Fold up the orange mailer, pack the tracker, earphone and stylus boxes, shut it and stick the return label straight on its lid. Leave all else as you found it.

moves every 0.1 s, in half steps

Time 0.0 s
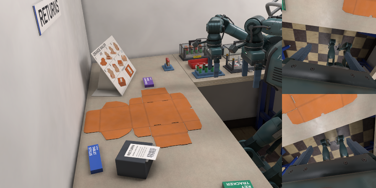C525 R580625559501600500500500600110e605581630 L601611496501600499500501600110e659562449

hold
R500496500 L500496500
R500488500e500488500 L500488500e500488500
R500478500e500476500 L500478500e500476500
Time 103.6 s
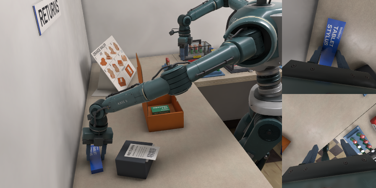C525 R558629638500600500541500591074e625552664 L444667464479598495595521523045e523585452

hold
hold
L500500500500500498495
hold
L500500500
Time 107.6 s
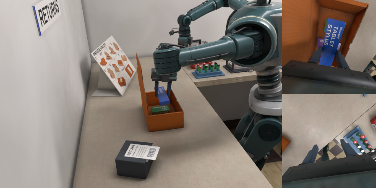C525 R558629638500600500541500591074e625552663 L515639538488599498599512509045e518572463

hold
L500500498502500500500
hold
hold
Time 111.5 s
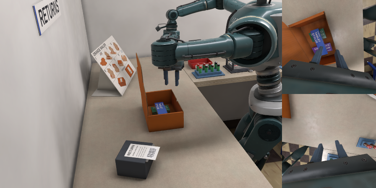C525 R538622648493599489451507587041e616555662 L528629544500600500590500457040e516567469

R471490515497462506500
R471490513497462506500
R473490515498462504500
R471490515498462504500
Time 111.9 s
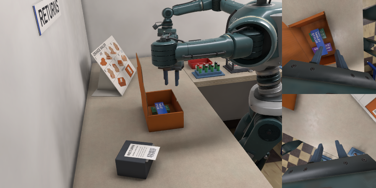C525 R531620651493598484428506570041e611556660 L528629544500600500591500458040e516567469

R473490513499462506500e469498487
R473490513499462506500e470502487
R473488515499462506500e466504485
R475492513498464504500
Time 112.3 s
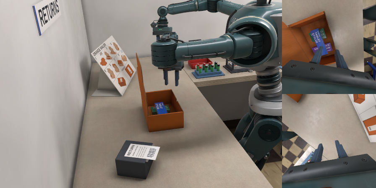C525 R526618654494598480412504547041e604557657 L528629544500600500591500458040e516568469

R485496508498478502500
R494498503
hold
hold
B500499501
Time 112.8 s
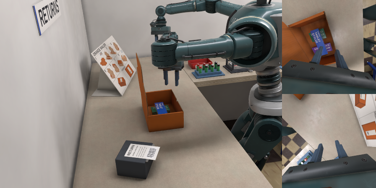C525 R524618655495598479409504541041e601558656 L528629544500600500591500458040e516568469

B499498508
L502500500 B496495520
B493491535
B490487548
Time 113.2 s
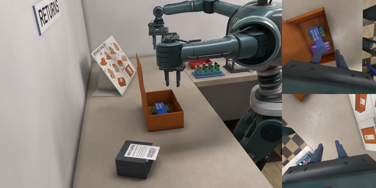C525 R520618650496598479407504536041e597558655 L530629539500600500593500463040e522568465

B488485559
B487483567
B487481572
B486480574
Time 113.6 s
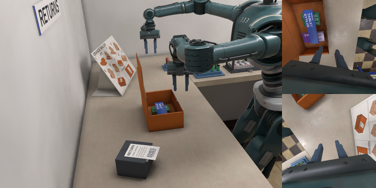C525 R507617632500598479402504517041e581558652 L538629525500600500598500481040e544568450

B487481572
B487482568
B489484561
B490487550
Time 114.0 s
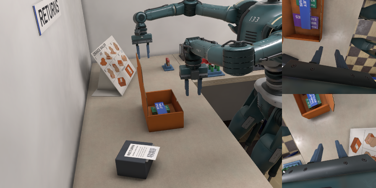C525 R497618611505598479400504497041e566558645 L549629512500600500600500502040e571568440

B493490538
B495494524
B498497511
hold
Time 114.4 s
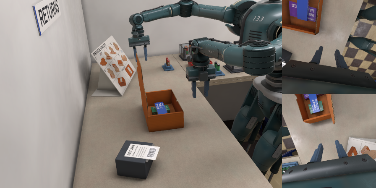C525 R494618602506598480401504489041e560558642 L555629508500600500600500510040e582568438

hold
hold
hold
R475500470 L465498477512500501500
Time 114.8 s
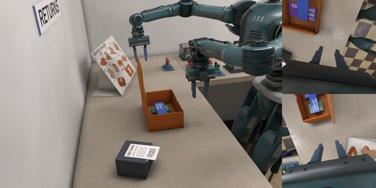C525 R494618602506598480401504489041e560558642 L554629508500600500600500510040e581568438

R452500447500498500500 L429496455524500501500
R463500454 L411496441530500501500
R488500483 L412496445530500503500
R500500502500500502500 L414494449530500503500
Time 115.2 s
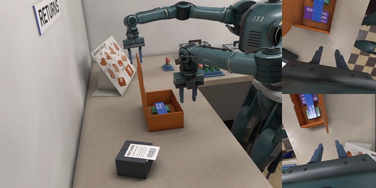C525 R488617594507598480401504488041e555559631 L538628498500598520600498509040e589571431

L414494449528500503500
L412494443528500503500e494510505
L412494445528500503500
L410494449528500503500
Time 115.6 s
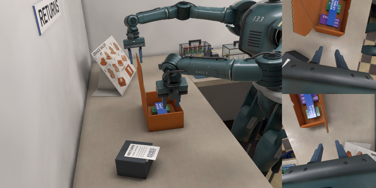C525 R488618594506598480401503488041e555560631 L519627487499591541600497509040e588575432

L411494455526500503500
L415496473520500502500
L419498492514500503500
L440498504508500501500
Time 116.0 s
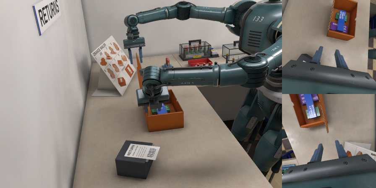C525 R488618594506598480401503488041e555559631 L501626481499583556600496508040e577578444

L470500503
L492500501
hold
R500500500
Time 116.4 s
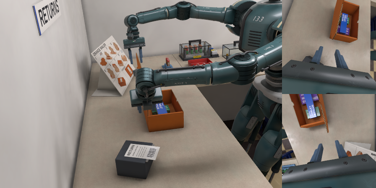C525 R488617594506598480401503488041e555559631 L498626481499582557600496508040e574578449

hold
hold
hold
R501508476 L508506535500502502500
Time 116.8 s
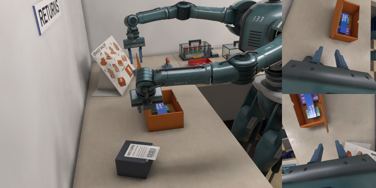C525 R488618594506598480401503488041e555560631 L498626482498582557600497508040e574578449

R503518451 L513512567500502504500e512508485
R504518443 L509514571500502504500e507506493
R503512453 L502512554e497504506
R503508470 L500508534e491506511
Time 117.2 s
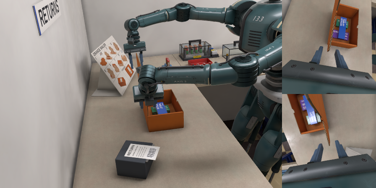C525 R489621583506598480401503488041e553561627 L499629495497582557600499506040e575580448

R502504484 L498504518e497500506
hold
L500498502
R500500500
R500500500500500500460 L500500500500500500460
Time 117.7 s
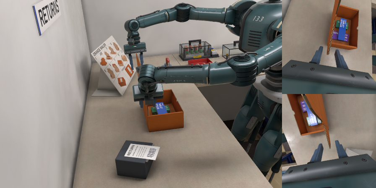C525 R489621582506598480401503488041e553561626 L499629497497582557600499506040e574580449

hold
hold
hold
hold
